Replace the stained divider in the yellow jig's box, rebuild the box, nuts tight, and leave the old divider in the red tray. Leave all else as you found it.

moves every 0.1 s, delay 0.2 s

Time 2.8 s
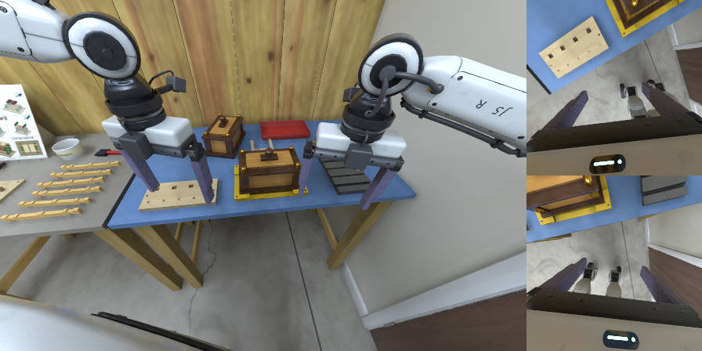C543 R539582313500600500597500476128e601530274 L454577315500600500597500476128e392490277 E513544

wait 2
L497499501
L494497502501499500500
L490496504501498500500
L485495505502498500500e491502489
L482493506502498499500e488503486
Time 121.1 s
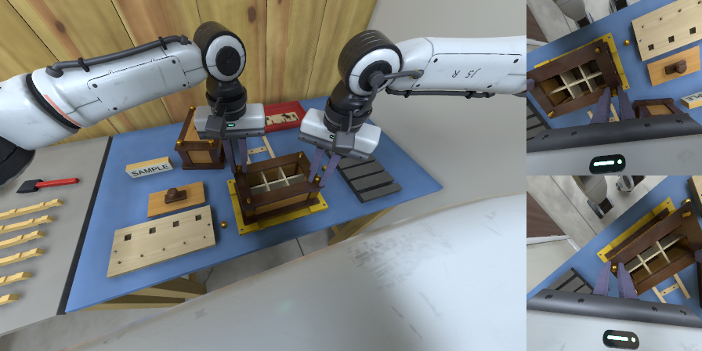C553 R534594313500600500424500565017e609525304 L484594323500600500401500514017e421532282 E481554

R499500500500532500500 L500500500500532500500
hold
hold
R500500500500500501510 L500500500500500500510
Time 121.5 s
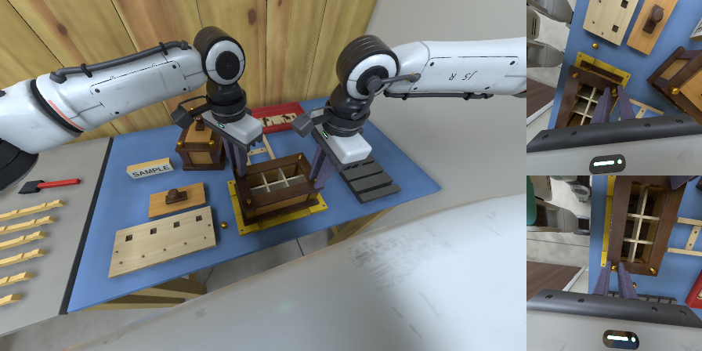C553 R534595313501600500476500597017e609525305 L484594323500600500427500568017e421533282 E481554

hold
hold
hold
hold
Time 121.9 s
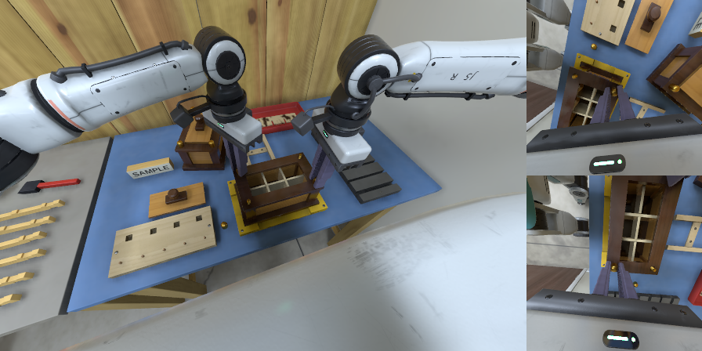C553 R534595313500600500476500597027e609526304 L484594323500600500427500569027e421533282 E481554

R500500500500484500500 L500500500500484500500
R500500500500460500500 L500500500500460500500e499497499
R500500500500445500500e499502500 L500500500500445500500
R500500500500441500500 L500499501500441500500
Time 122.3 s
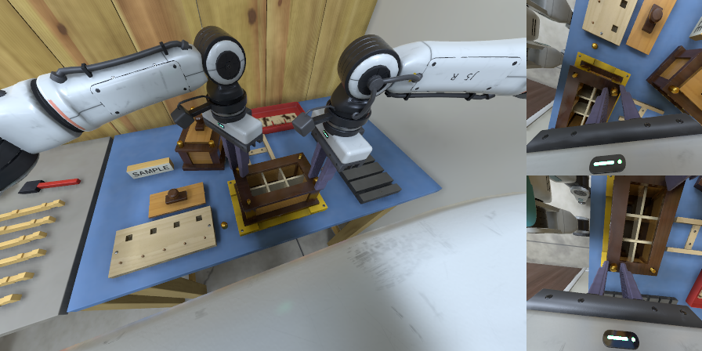C553 R534594313500600500459500591027e609527304 L484594323500600500416500555027e421532282 E481554

R500500500501440500500 L500500500500440500500
R501501500500440500500e499501500 L500502500500440500500
R501500500500440500500 L500500500500440500500
R500500500500440500500 L500500500500440500500
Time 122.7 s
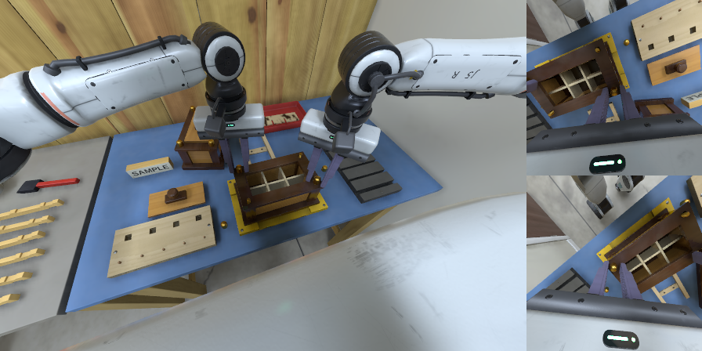C553 R534594313500600500401500516027e609526304 L484594323500600500408500460027e421531282 E481554

R500500500500440500500 L500500500500440500500e500498500
R500500500500440500500 L500500500500440500500
R500500500500440500500e500499500 L500500500500440500500
R500500500500440500500 L500500500500440500500
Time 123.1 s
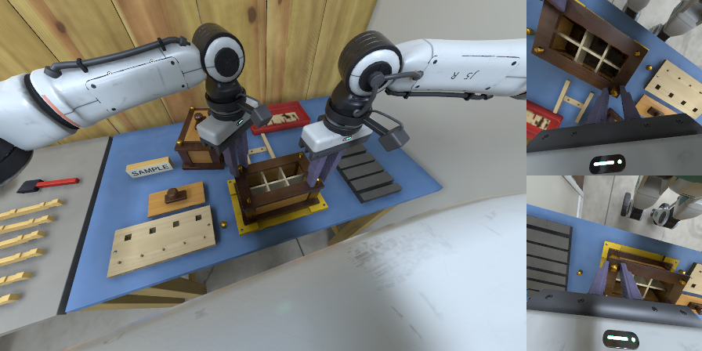C553 R534594313500600500419500441027e609527305 L484593323500600500464500407027e421531282 E481554

R500500500500440500500 L500500500500440500500e502497501
R500500500500440500500 L500500500499440500500
R500500500500440500500 L500500500499440500500
R500500500500440500500 L500500500500440500500e500499500
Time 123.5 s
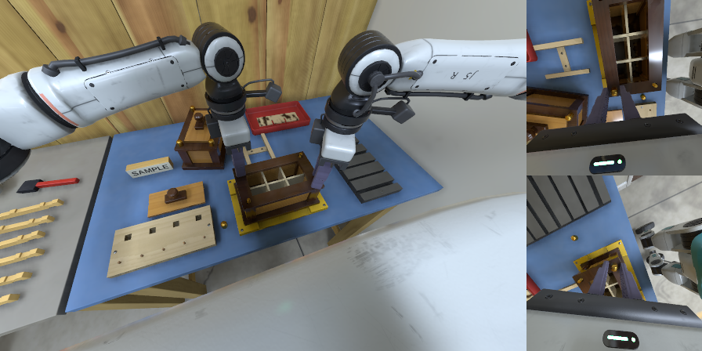C553 R534594313500600500507500400027e609528305 L484594323500600500560500420027e421531282 E481554

R500500500500440500500 L500500500500440500500
R500500500500440500500 L500500499500440500500e500498500
R501500500500440500500e500499499 L500500500500440500500
R501500500500440500500 L500500500500440500500
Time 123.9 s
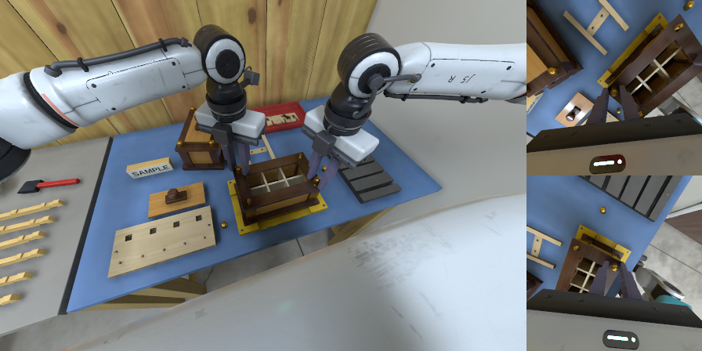C553 R534594313500600500575500434027e609529305 L484594323500600500599500486027e421531282 E481554

R500500500500440500500 L500500500500440500500e499496499
R500500500500440500473 L500500500500441500473
R500500500500456500500 L500499500500456500500
R500500500500480500500 L500500500500479500500
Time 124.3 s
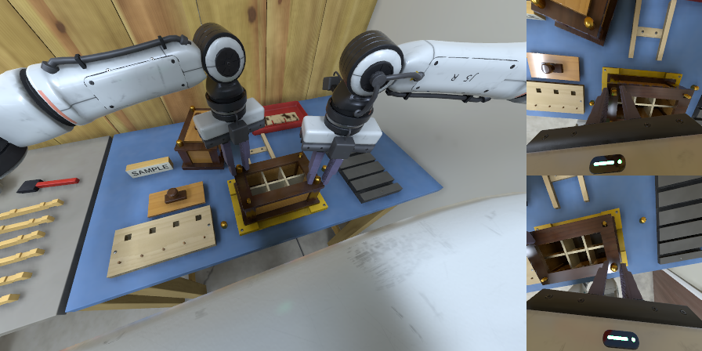C553 R534593313500600500598500518027e609529305 L484593323500600500573500569027e421529282 E481554

hold
hold
hold
hold
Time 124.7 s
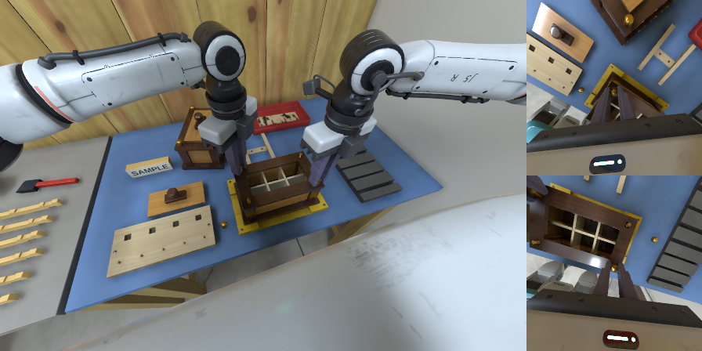C553 R534593313500600500589500546017e609529305 L484593323500600500550500587016e421529282 E481554

R500500500500515500500 L500500500500516500500
R500500500500540500500e499496500 L500500500500540500500
R500500500500555500500 L500500500500555500500
R500500500500559500500 L500500500500559500500e500499500
R500500500500560500500 L500500500500560500500
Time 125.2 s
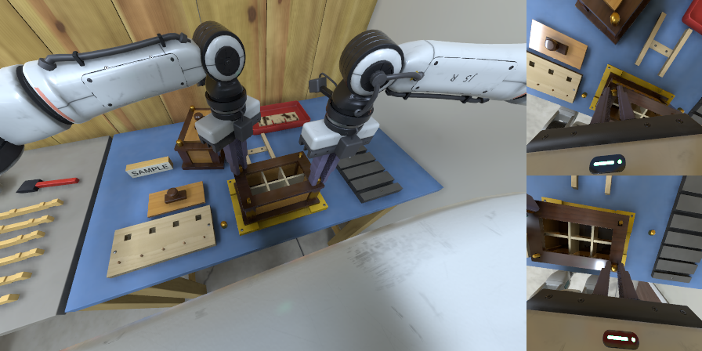C553 R534594313500600500600500509017e609529305 L484593323500600500579500561016e421530282 E481554

R500500500500560500500 L500500500500560500500
R500500500500560500500e502496499 L500500500500560500500
R500500500500560501500 L500500500500560500500
R500500500500560501500 L500501500500560500500e500500500
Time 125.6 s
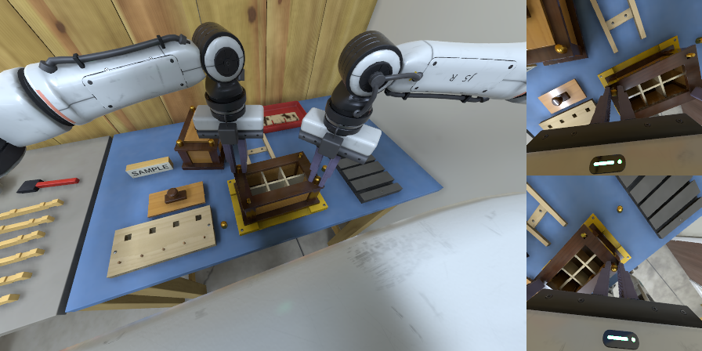C553 R534594313500600500569500428017e609528305 L484593323500600500597500477016e421530282 E481554

R500500500500560500500 L500501500500560500500
R500500500500560500500 L500501500500560500500
R500500500500560500500e499498500 L500501500500560500500
R500500500500560500500 L500501500500560500500
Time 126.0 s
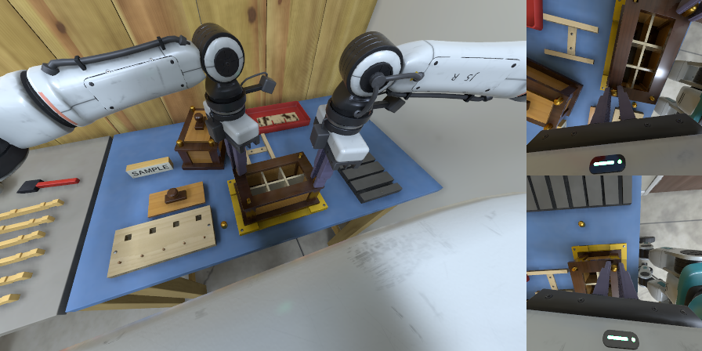C553 R534594313500600500487500401017e609528305 L484594323500600500543500409016e421531282 E481554

R500500500500560500500 L500501500500560500500e500500500
R500500500500560500500 L500501500500560500500
R500500500500560500500 L500501500500560500500
R500500500500560500500e500497499 L500501500500560500500e500499500
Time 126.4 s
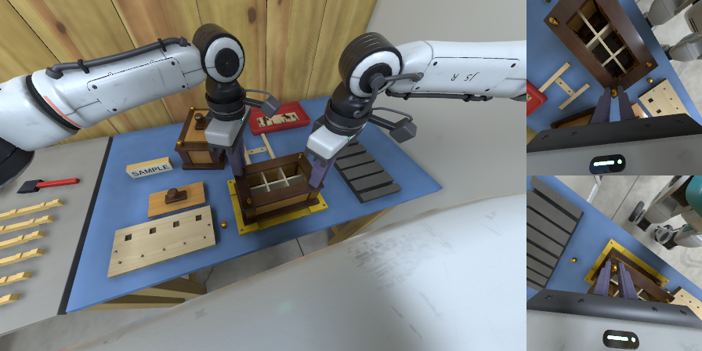C553 R534594313500600500409500459017e609527304 L484594323500600500446500416016e421532282 E481554

R500500500500560500500 L500501500500561500500
R500500500500560500500 L500501500500561500500
R500500500500560500500 L500501500500560500500
R500500500500560500500e499496500 L500501500500560500500e499499500
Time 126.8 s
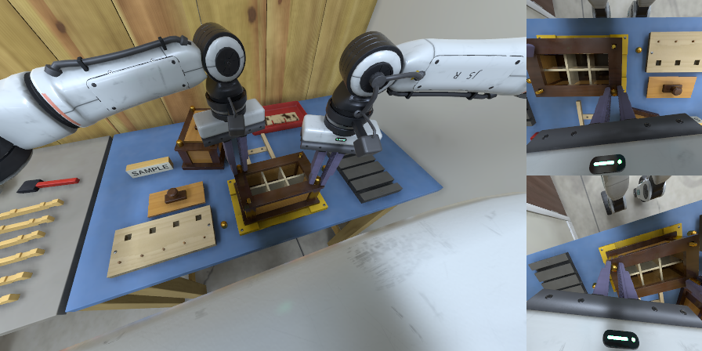C553 R534594313500600500406500535017e609526304 L484593323500600500402500479016e421532282 E481554

R500500500500560500500 L500501500500560500500
R500500500500545500500 L500501500500544500500
R500500500499521500500 L500501500500520500500
hold
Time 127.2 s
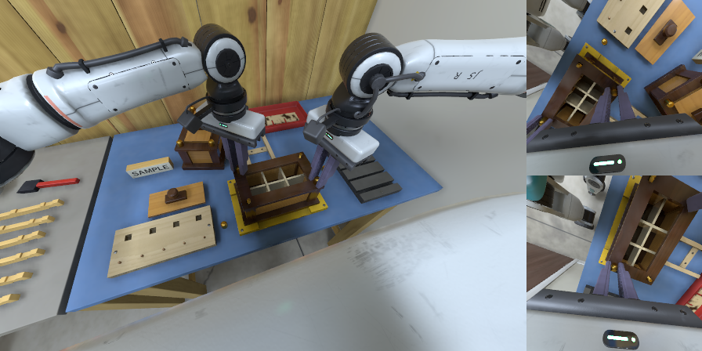C553 R534594313500600500472499596017e609525304 L484594323500600500424500565016e421532282 E481554

R500500500500500500500
hold
R500500500500500500510 L500500500500500500511
hold
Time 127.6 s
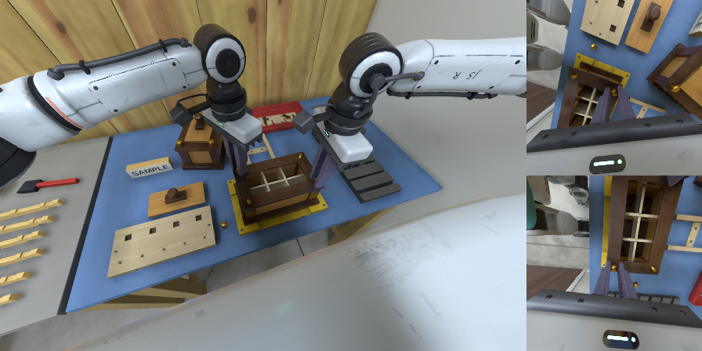C553 R534594313500600500476500597017e609525304 L484594323500600500428500569016e421532282 E481554

hold
hold
hold
hold
hold
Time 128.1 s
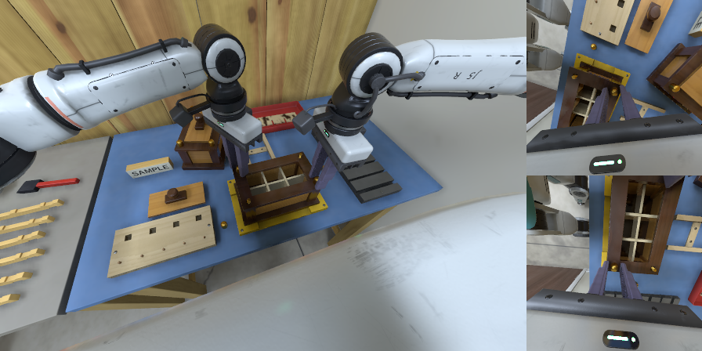C553 R534594313500600500476500597027e609525304 L484594323500600500428500569027e421532282 E481554

R500500500500484500500 L500500500500484500500
R500500500500460500500 L500500500500460500500
R500500500500445500500e500500500 L500500500500445500500e499498499
R500500500500441500500 L500500500500441500500
R500500500500440500500 L500500500500440500500
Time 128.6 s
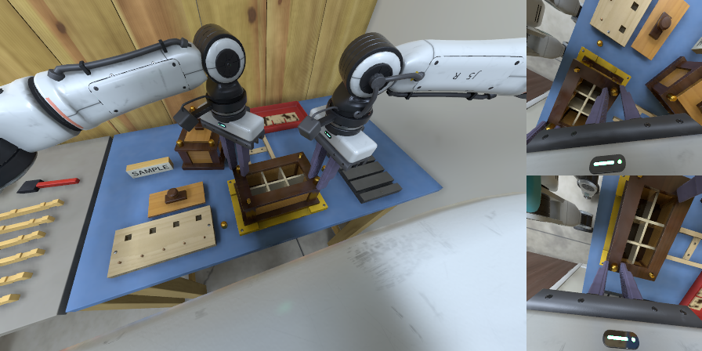C553 R534594313500600500433500574027e609526304 L484594323500600500403500526027e421532282 E481554

R500500500501440500500 L500500500500440500500e500498500
R500500500501440500500 L500500500500440500500
R500500500500440500500e500500500 L500500500500440500500
R500501500500440500500 L500501500500440500500
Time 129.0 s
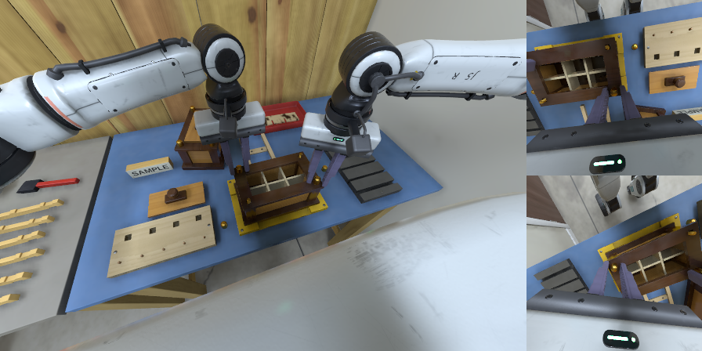C553 R534594313500600500400500494027e609527304 L484594323500600500420500441027e421532282 E481554

R500500500500440500500 L500500500500440500500e500498500
R501500500500440500500 L500500500500440500500
R500500500500440500500e500500500 L500500500500440500500
R500500500500440500500 L500500500500440500500
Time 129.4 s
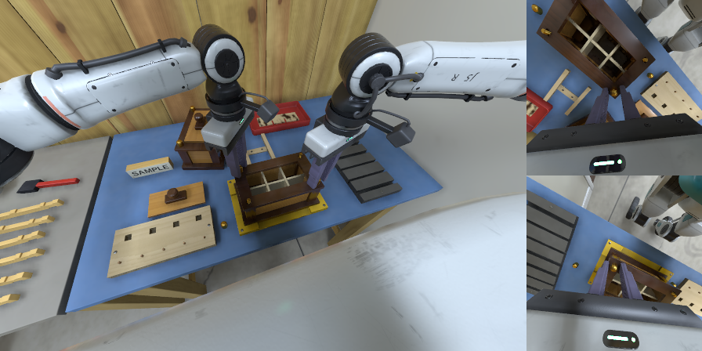C553 R534594313500600500434500425027e609528304 L484594323500600500485500401027e421531282 E481554

R500500500500440500500 L500500500500440500500e502496501
R500500500500440500500 L500500500499440500500
R500500500500440500500 L500500500499440500500
R500500500500440500500 L500501500500440500500e499498499
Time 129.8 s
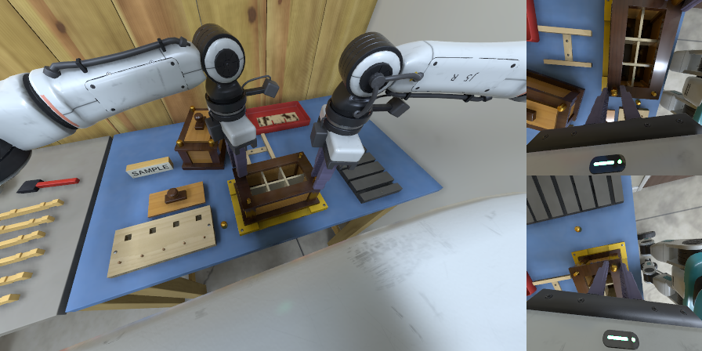C553 R535594313500600500518500402027e609528305 L484594323500600500568500427027e421531282 E481554

R500500501500440500500e500501500 L500500500500440500500
R500500500500440500500 L500499500500440500500
R500500500500440500500 L500499500500440500500
R500501500500440500500e500500500 L500501500500440500500
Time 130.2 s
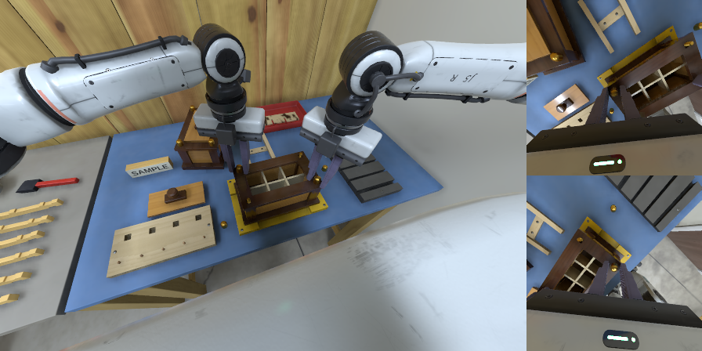C553 R535594313500600500588500453027e609528305 L484593323500600500600500508027e421529282 E481554

R500500500500440500473 L500500500500440500472
R500499500501456500500 L500500500500456500500
R500500500500480500500 L500500500500480500500
R500500500500495500500 L500500500500495500500
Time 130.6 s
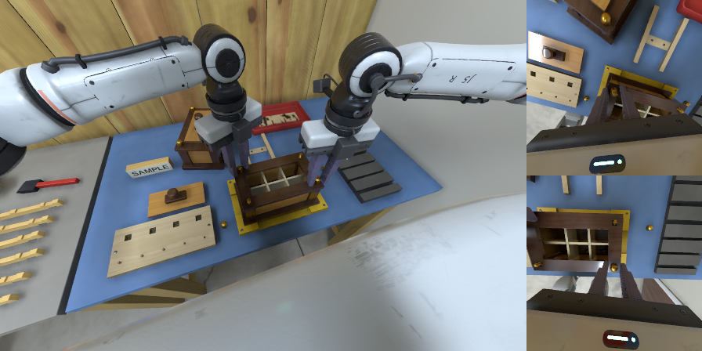C553 R534594313500600500593500537027e609529305 L484594323500600500558500581027e421530282 E481554

hold
hold
hold
R500500500500516500500 L500500500500516500500
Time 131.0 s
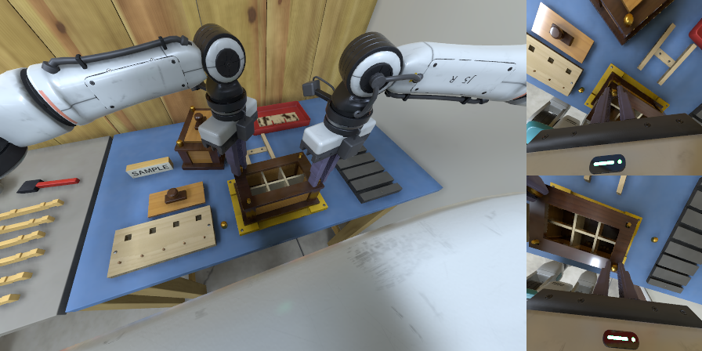C553 R534594313500600500589500546017e609529305 L484594323500600500550500587016e421530282 E481554

R500500500500540500500 L500500500500540500500e500498500
R500500500500555500500 L500500500500555500500
R500501500500559500500 L500500500500559500500
R500501500499560500500e499497500 L500500500500560500500
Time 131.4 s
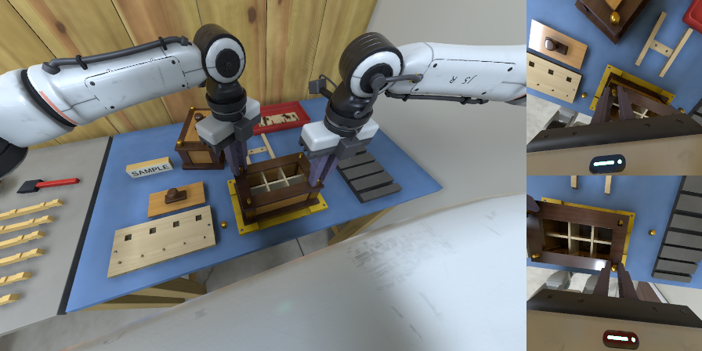C553 R534594313500600500600500498017e609529305 L484594323500600500585500552016e421530282 E481554

R500501500499560500500 L500500500500560500500e500500500
R500501500500560500500 L500500500500560500500
R500501500500560500500 L500500500500560500500
R500501500500560501500 L500500500500560500500e500500500
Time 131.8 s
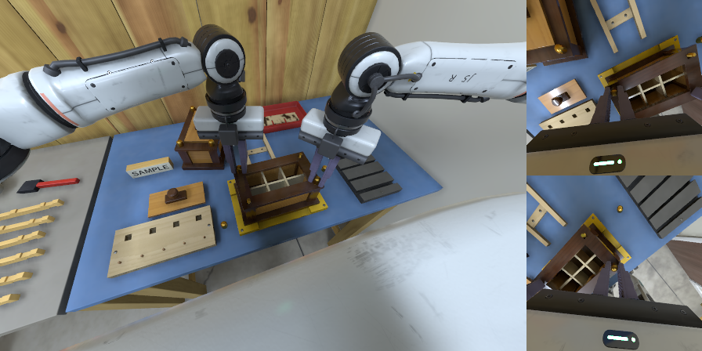C553 R534594313500600500561500421017e609528305 L484594323500600500594500466016e421531282 E481554

R500501500500560501500 L500500500500560500500
R500501500500560500500e502496499 L500500500500560500500
R500501500500560500500 L500500500500560500500
R500501500500560500500 L500500500500560500500
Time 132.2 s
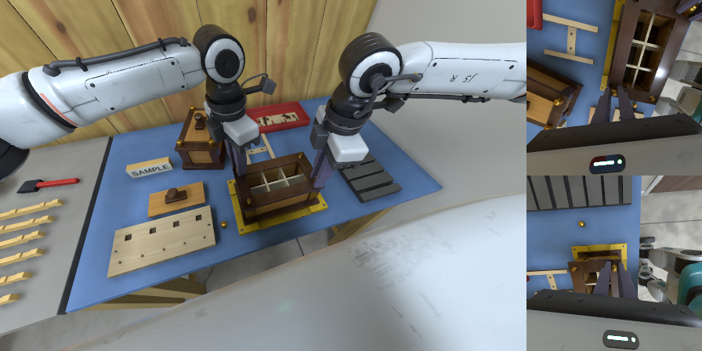C553 R534594313500600500487500401017e609527305 L484594323500600500542500409016e421531282 E481554

R500501500500560500500 L500500500500560500500e502499501
R500501500500560500500 L500500500500560500500
R500501500500560500500e501495499 L500500500500560500500
R500501500500560500500 L500500500500560500500
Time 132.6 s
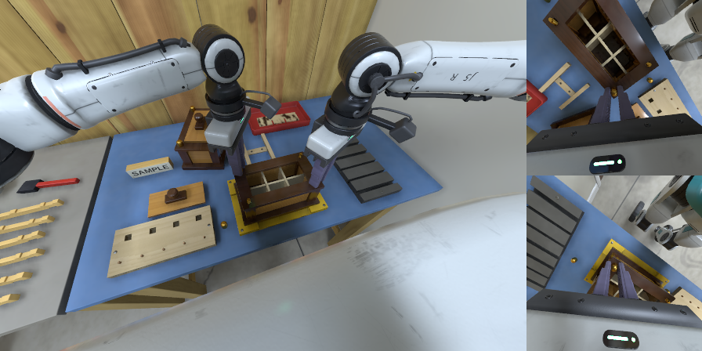C553 R534594313500600500409500459017e609527305 L484594323500600500446500416016e421531282 E481554

R500501500500560500500 L500500500500560500500
R500501500500560500500 L500500500500560500500e500500500
R500501500500560500500 L500500500500560500500
R500501500500560500500 L500500500500560500500
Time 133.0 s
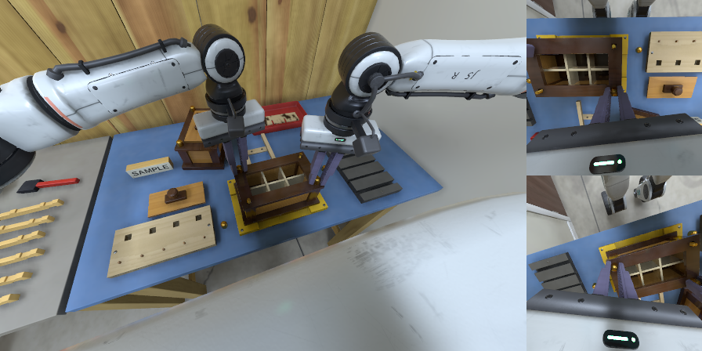C553 R534594313500600500411500545017e609526304 L484594323500600500400500490016e421532282 E481554

R500501500500560500500 L500500500500560500500e500500500
R500501500500545500500 L500500500500545500500
R500501500500521500500 L500500500500521500500
hold
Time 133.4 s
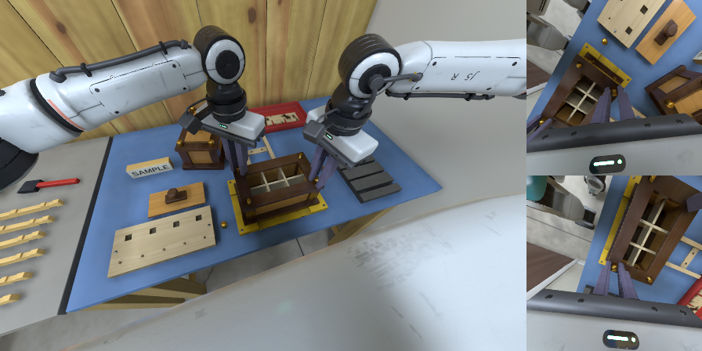C553 R534595313500600500467500594017e609526304 L484594323500600500421500561016e421533282 E481554

hold
R500500500500499500510 L500500500500499500511
hold
L500500500500500500500
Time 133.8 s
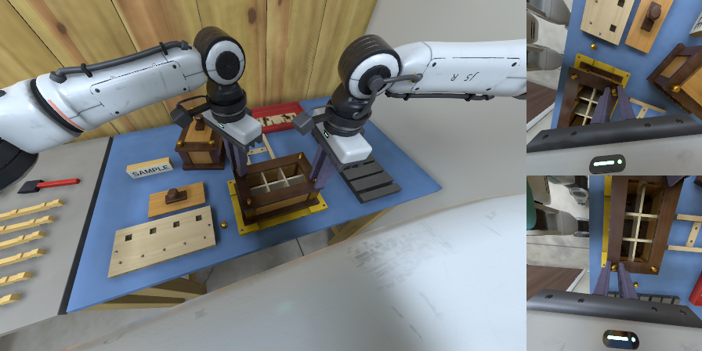C553 R534595313500600500476500597017e609526304 L484594323500600500427500569016e421533282 E481554

hold
hold
hold
R500500500500495500500 L500500500500494500500
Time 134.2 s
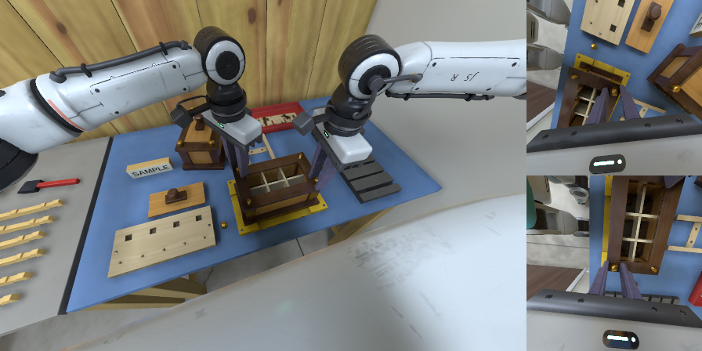C553 R534595313500600500476500597027e609526304 L484594323500600500427500569027e421533282 E481554

R500500500500473500500 L500500500500473500500
R500500500500451500500e500499500 L500500500500451500500e500497499
R500500500500442500500 L500501500500442500500
R500500500501440500500 L500500500500440500500
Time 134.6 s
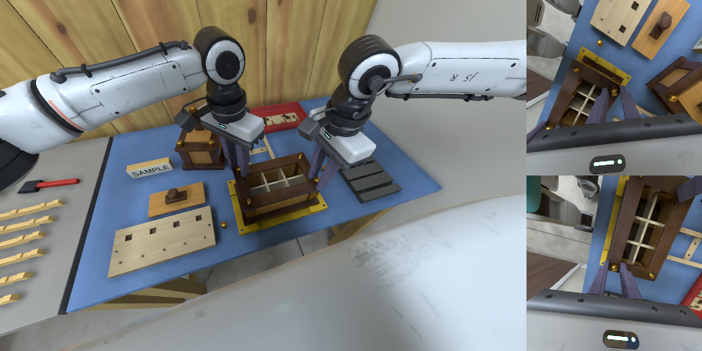C553 R535594313500600500441500581027e609526304 L484594323500600500407500536027e421532282 E481554

R500500500501440500500 L500500500500440500500e500498500
R500501500500440500500 L500500500500440500500
R500500500500440500500e499500500 L500500500500440500500
R500500500500440500500 L500500500500440500500
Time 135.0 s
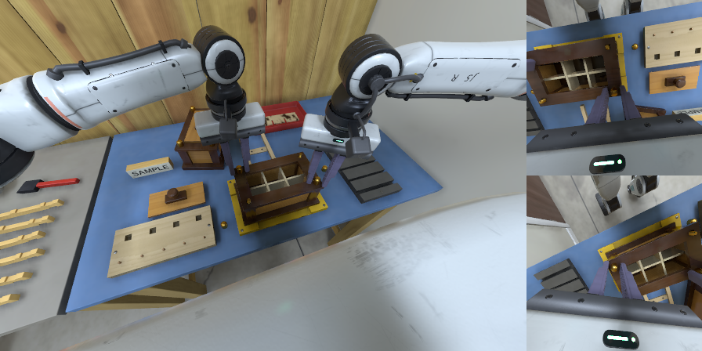C553 R534594313500600500400500505027e609527305 L484594323500600500413500450027e421532282 E481554

R500500500500440500500 L500500500500440500500e502497501
R500500500500440500500 L500500500500440500500
R500500500500440500500 L500500500500440500500
R500500500500440500500e499498500 L500500500499440500500
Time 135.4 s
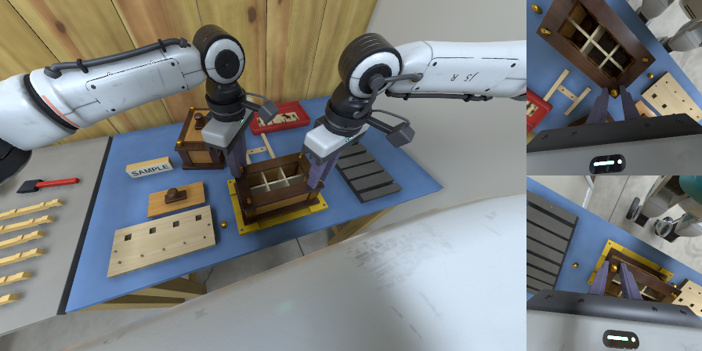C553 R534594313500600500443500418027e609527305 L484594323500600501497501400027e421531282 E481554

R500500501500440500500 L500500500499440500500
R500500500500440500500 L500500500500440500500e500498500
R500500500500440500500 L500500500500440500500
R500500500500440500500 L500500500500440500500e500497500
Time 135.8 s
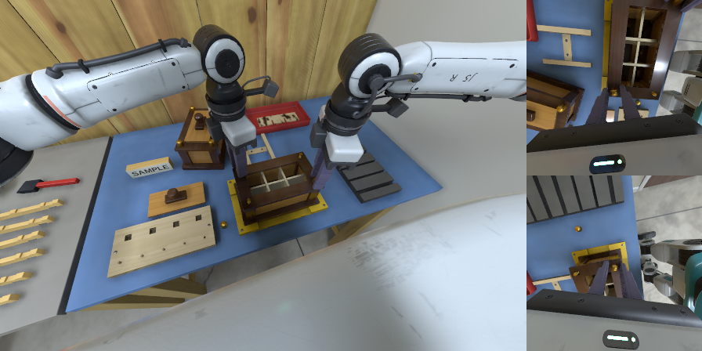C553 R534594313500600500518500402027e609528305 L484594323500600500568500427027e421532282 E481554

R500500500500440500500 L500501500500440500500
R500500500500440500500 L500500500500440500500
R500500500500440500500 L500500500500440500500e499497499
R500500500500440500500e499500500 L500500500500440500500
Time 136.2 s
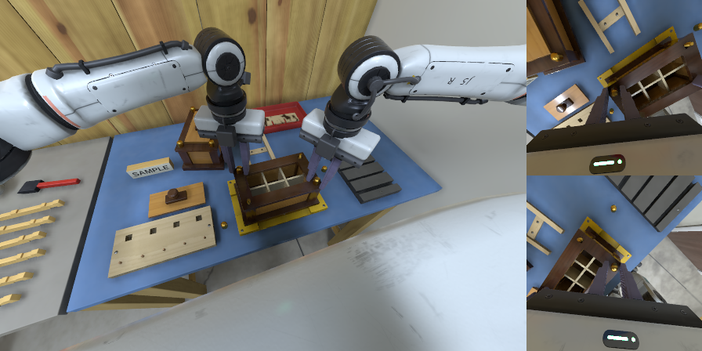C553 R534595313500600500588500453027e609529305 L484595323500600500600500508027e421532282 E481554

R500500500500440500500 L500499500500440500500
R500500500500446500473 L500499500500446500473
R500500500500468500500 L500500500500468499500
R500500500500489500500 L500501500500489499500
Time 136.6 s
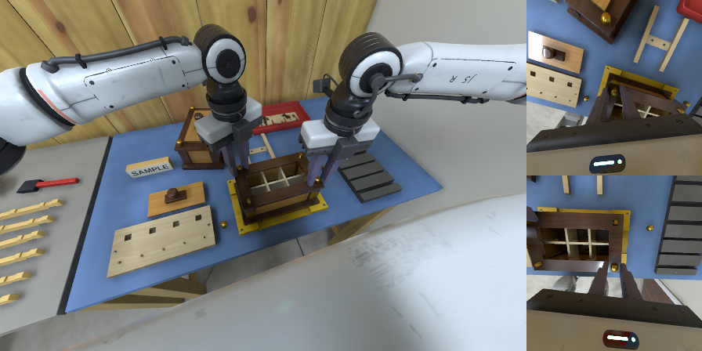C553 R534594313500600500591500542027e609529305 L484594323500600500553500585027e421530282 E481554

R500500500
hold
hold
R500500500500506500500 L500500500500506500500
R500500500500527500500 L500500500500527500500
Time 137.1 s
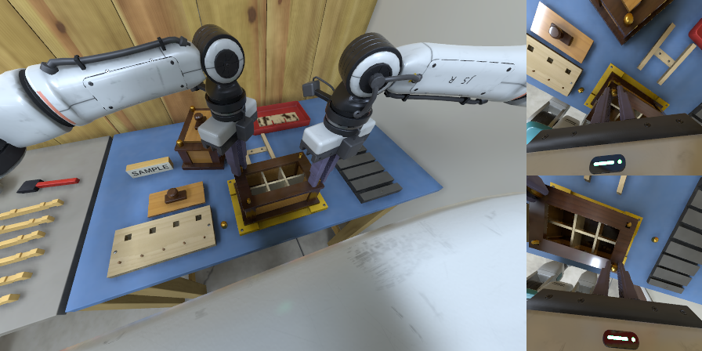C553 R534594313500600500589500546017e609529305 L484594323500600500550500587016e421530282 E481554

R500500500500549500500e500497500 L500500500500549500500e501499500
R500500500500558500500 L500500500500558500500
R500500500500560500500 L500500500500560500500
R500500500500560500500e500497500 L500500500500560500500
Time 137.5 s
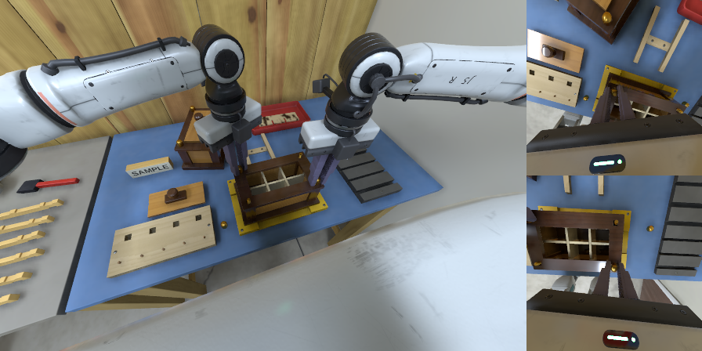C553 R534594313500600500599500487017e609529305 L484594323500600500591500543016e421530282 E481554

R500500500499560500500 L500500500500560500500
R500500500499560500500 L500500500500560500500e501499500
R500500500500560500500e500498500 L500500500500560500500
R500500499500560500500 L500500500501560500500
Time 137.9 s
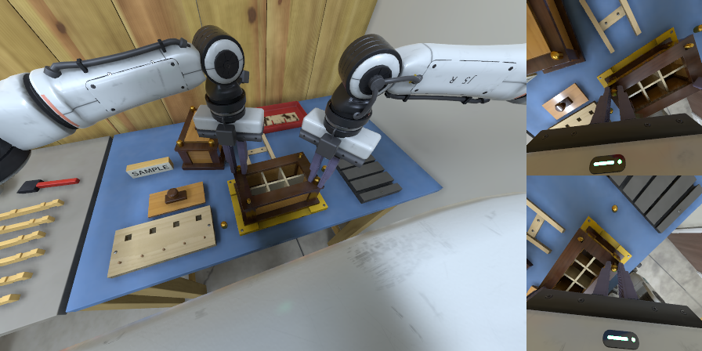C553 R534594313500600500561500420017e609529305 L484594323500600500594499466016e421531282 E481554

R500500500500560500500 L500500500501560500500
R500500500500560500500e500498500 L500500500500560500500
R500500500500560501500 L500500500500560500500
R500500500500560501500 L500500500500560500500e500500500
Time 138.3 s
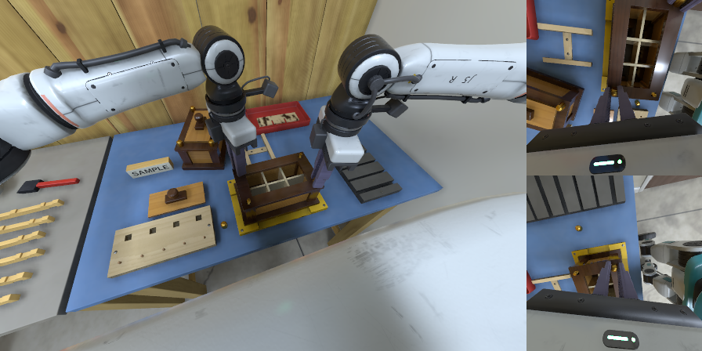C553 R534594313500600500476500403017e609528305 L484594323500600500532500405016e421532282 E481554

R500500500500560500500 L500500500501560500500
R500500500500560500500 L500500500500560500500
R500500500500560500500 L500501500500560500500e500501500
R500500500500560501500 L500501500500560500500
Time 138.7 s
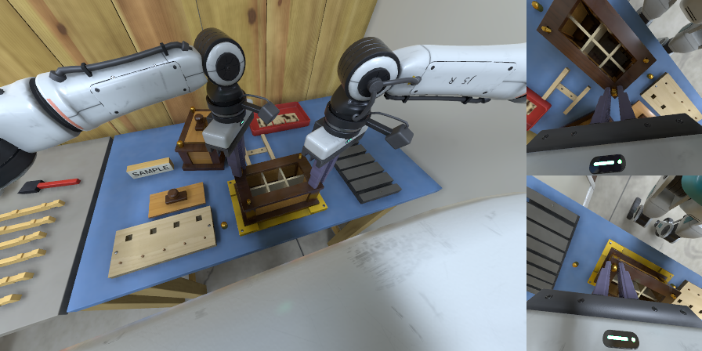C553 R534595313500600500409501459017e609528305 L484595323500600500446500416016e421533282 E481554

R500500500500561501500e500496498 L500501500500561500500
R500500500499561500500 L500501500500561500500e500500500
R500500500499561500500 L500500500500561500500
R500500500500561500500 L500500500500561500500
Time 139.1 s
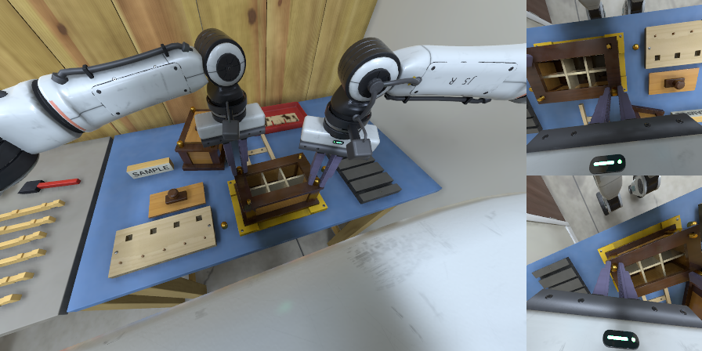C553 R534594313500600500416500555018e609526304 L484594323500600500400500501017e421532282 E481554

R500500500500555500500 L500500499500556500500
R500500501500534500500 L500500499500534500500e500498500
L501500500
hold
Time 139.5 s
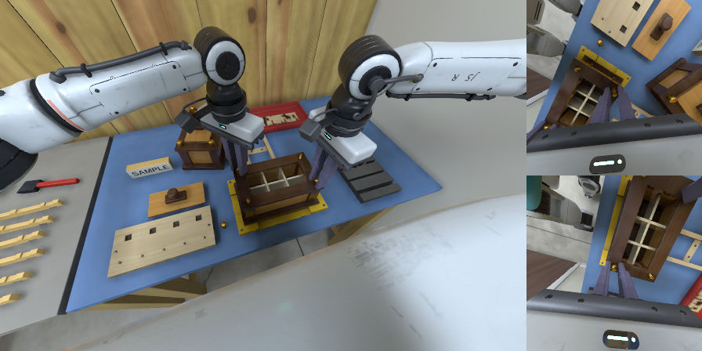C553 R535594313500600500474500597017e609526304 L484594323500600501426499567017e421532282 E481554

R499500501
R499500501500500500513 L501500500500501499513
hold
hold
hold
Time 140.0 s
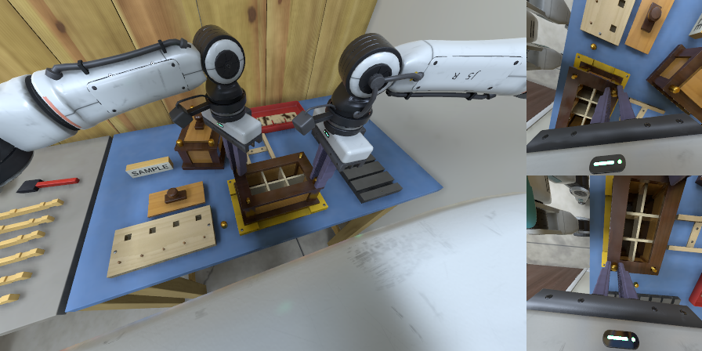C553 R535594313500600500476500597017e609526304 L484594323500600500427500568017e421532282 E481554

hold
hold
R500499500500498500500 L500499500500498500500
R500493500500490500500 L500493500500490500500
